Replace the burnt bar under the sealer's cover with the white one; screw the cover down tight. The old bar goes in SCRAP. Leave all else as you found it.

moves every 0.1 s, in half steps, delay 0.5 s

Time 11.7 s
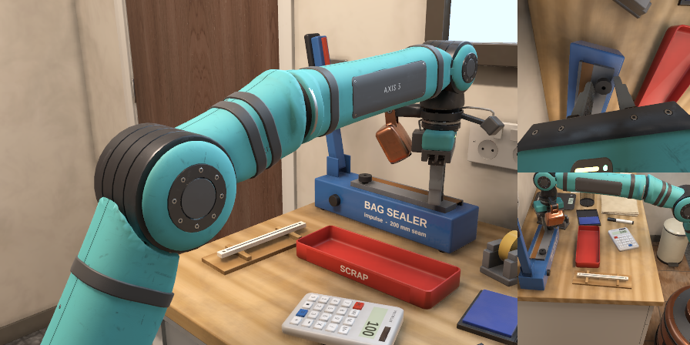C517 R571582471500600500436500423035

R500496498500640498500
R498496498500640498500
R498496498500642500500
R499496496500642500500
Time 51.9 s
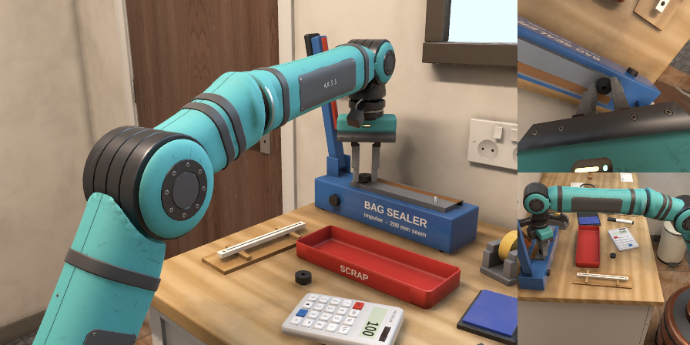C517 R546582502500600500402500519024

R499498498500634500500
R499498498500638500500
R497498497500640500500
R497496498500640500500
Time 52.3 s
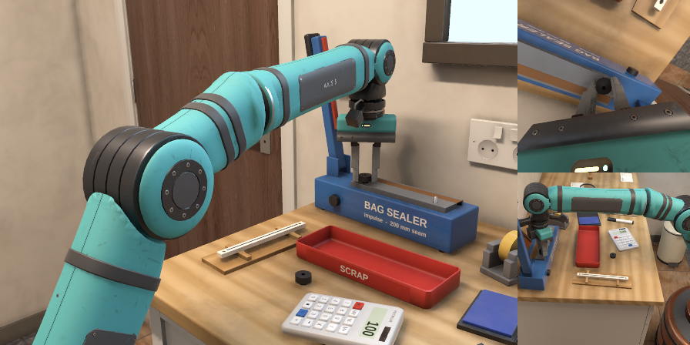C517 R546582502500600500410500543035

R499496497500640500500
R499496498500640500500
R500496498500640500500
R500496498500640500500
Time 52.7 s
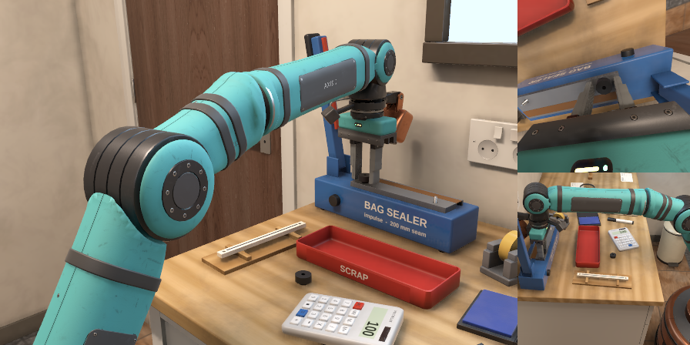C517 R546582502500600500464500593035

R499496498500640500500
R499498498500640500500
R497498497500642500500
R498496496500642500500
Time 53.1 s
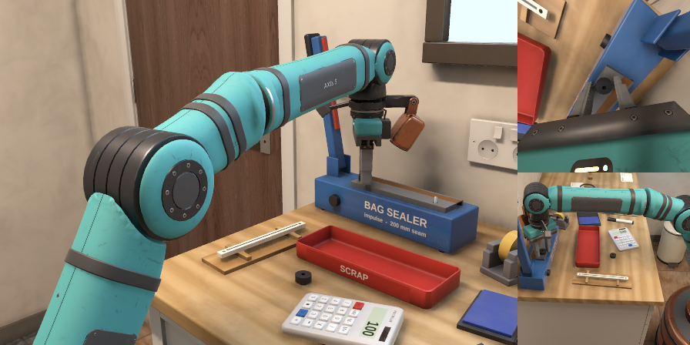C517 R546582502500600500538500592035

R499496497500626500465
R499496497500554500500
R498496498500472500500
R498498498500406500500
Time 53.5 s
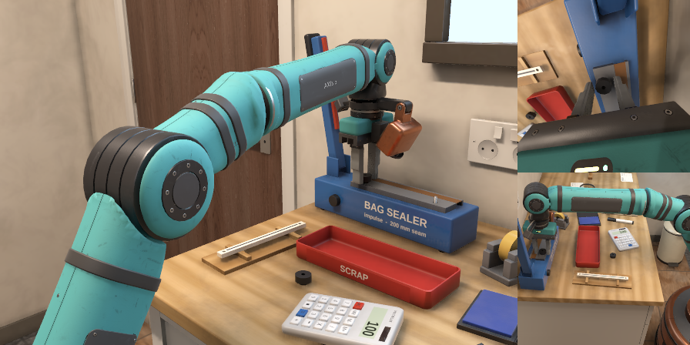C517 R546582502500600500588500548035

R498496498500376500500
R499496498500364500500
R499498497500360500500
R499498497500360500500
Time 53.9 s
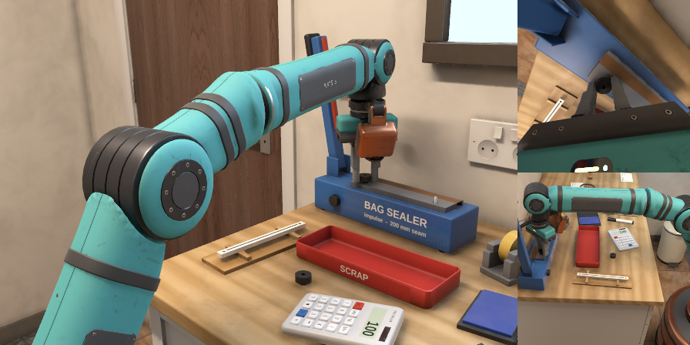C517 R546582502500600500599500515026

R497496497500360500500
R498496497500360500500
R498496496500360500500
R497496496500360498500
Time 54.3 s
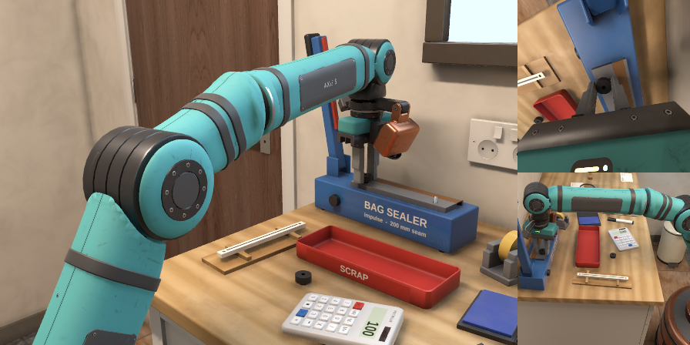C517 R546582502500600500570500571026

R498496496500360498500
R498496498500360498500
R497496497500358500500
R498496496500358500500
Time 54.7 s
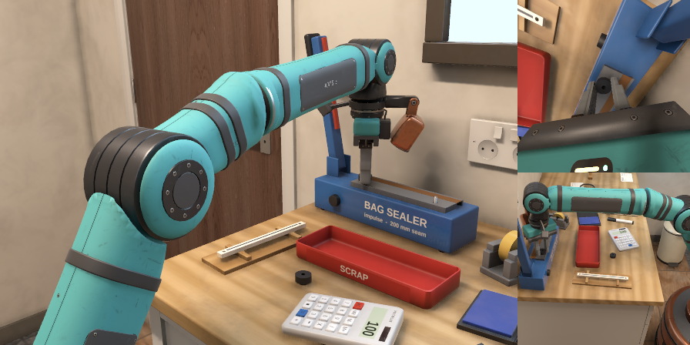C517 R546582502500600500501500600026

R498496496500366500500
R498496497500402500500
hold
hold
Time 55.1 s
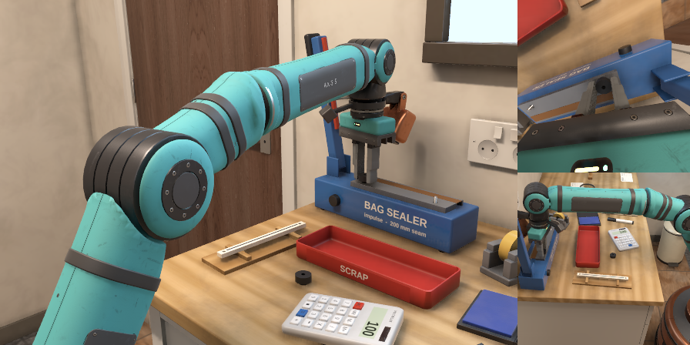C517 R546582502500600500432500573026

hold
hold
hold
R499498496500542500510
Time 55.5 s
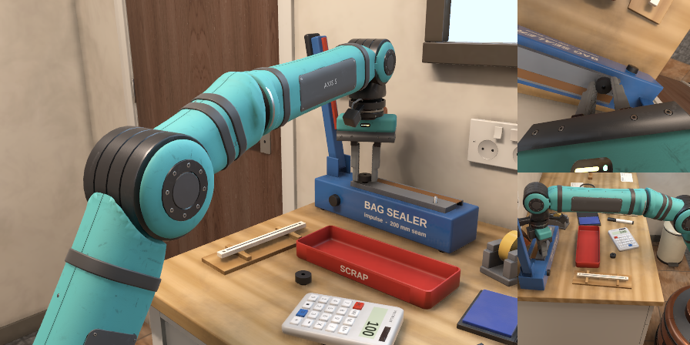C517 R546582502500600500402500522026

R499498496500586500509
R499498496500620500500
R499496498500634500500
R499496498500638500500
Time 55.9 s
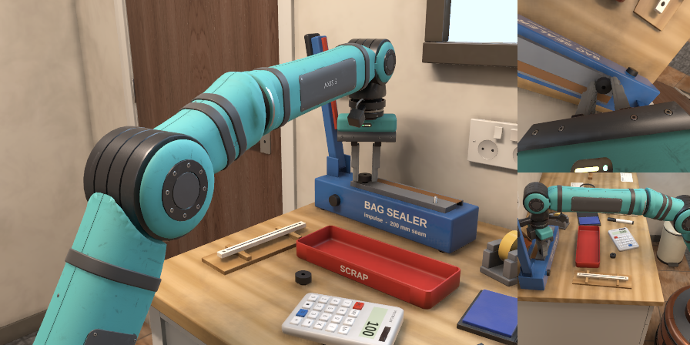C517 R546582502500600500402500519026

R499496498500640500500
R498496496500640500500
R499496497500640500500
R499496498500640500500
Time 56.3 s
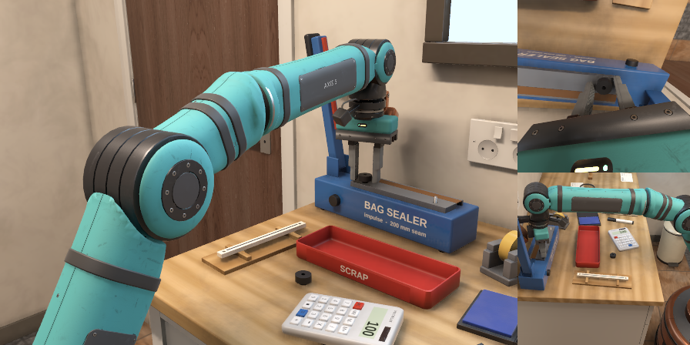C517 R546582502500600500431500573035

R498496498500640500500
R500498498500640500500
R499498496500642500500
R498496496500642500500
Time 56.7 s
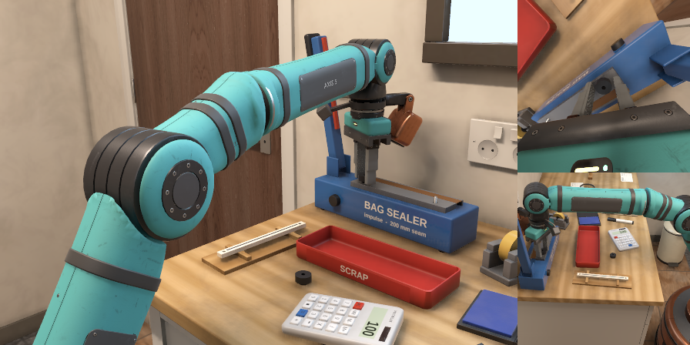C517 R546582502500600500491500600035

R497496497500640500500
R500496497500640500500
R499496497500626500465
R499496497500556500500
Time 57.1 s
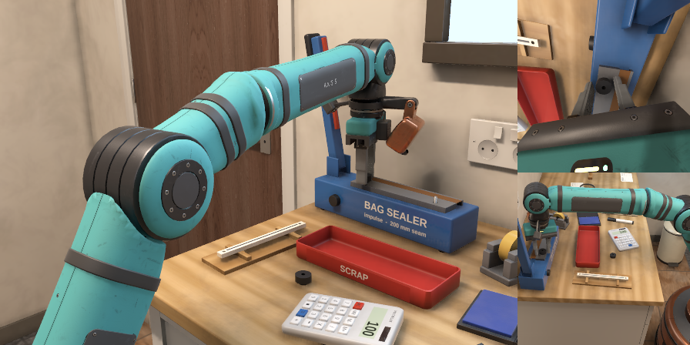C517 R546582502500600500570500571035

R498496498500472500500
R498496498500406500500
R498496498500374500500
R499496498500364500500
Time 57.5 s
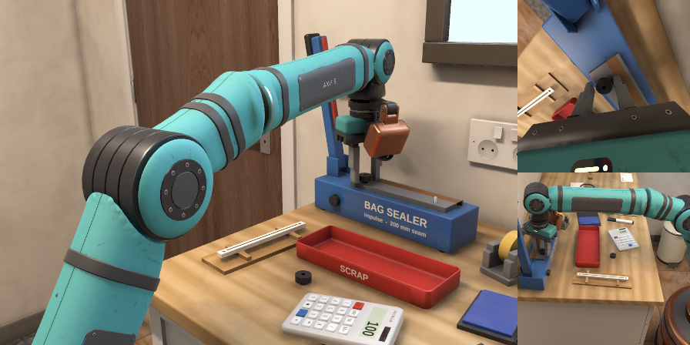C517 R546582502500600500599500513034

R499496497500360500500
R499496497500360500500
R500496497500360500500
R498496497500360500500
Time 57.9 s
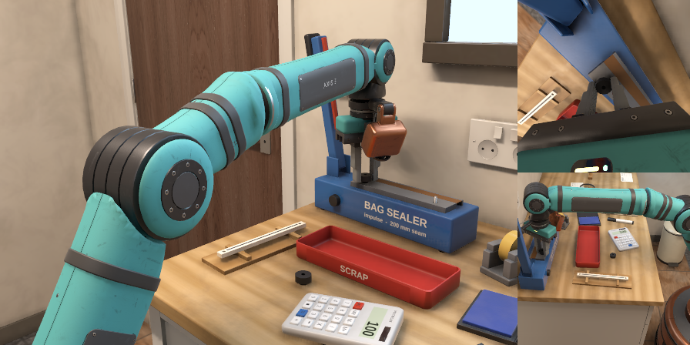C517 R546582502500600500588500548025

R498496496500360500500
R497496496500360500500
R498496498500360500500
R498496498500360500500
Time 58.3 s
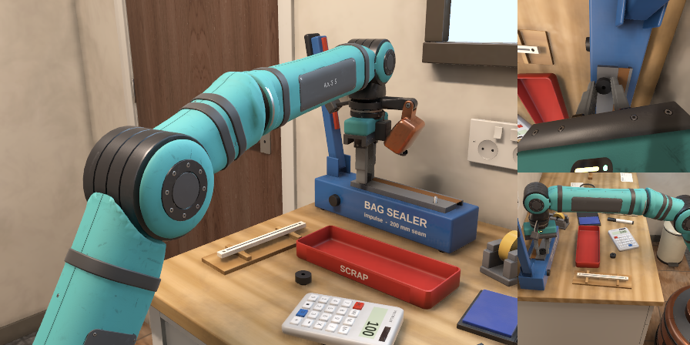C517 R546582502500600500530500595025

R499496497500360500500
R499496497500360500500
R498496496500366500500
R499496496500402500500
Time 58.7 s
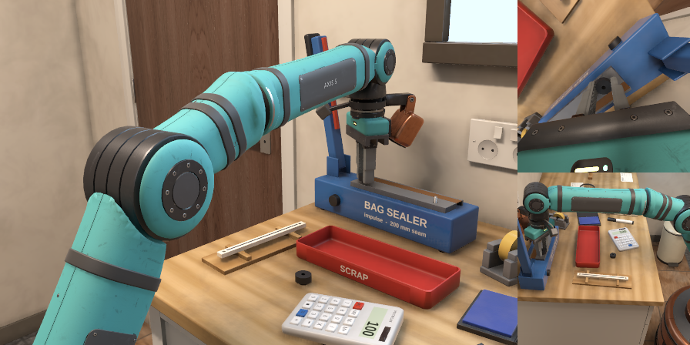C517 R546582502500600500464500593025

R498496496500442500500
hold
hold
hold
